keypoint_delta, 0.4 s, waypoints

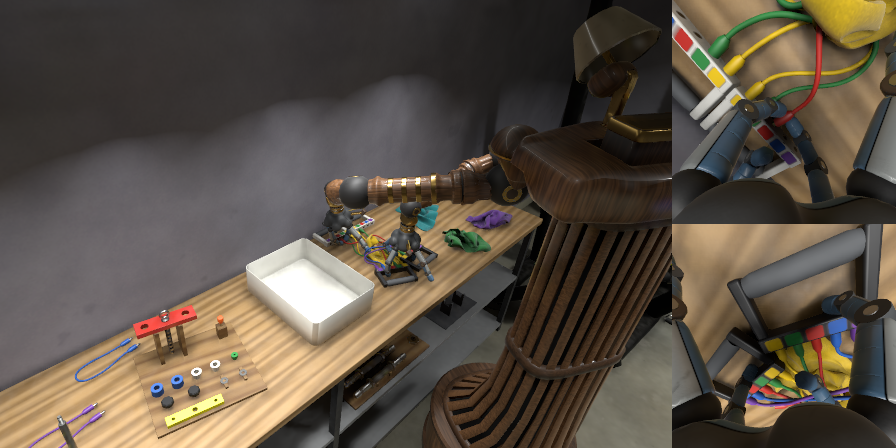R 332 1151 1491, 0 100 0, -70 0 71, 163, tips 0 -148 155, 80 0 179, 0 35 132, -80 0 179. L 88 1149 1653, 18 97 16, 75 -3 -66, 163, tips 0 148 155, 15 7 178, 0 -34 132, -13 4 177. Base. Camera 1170, 3 54 84, 100 -5 0

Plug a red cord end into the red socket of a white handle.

R500500500497500503502500496t500500500i500499499m500500500r500500500 L502499497500502501500500502i485493491m500501500r515496491 B500500500
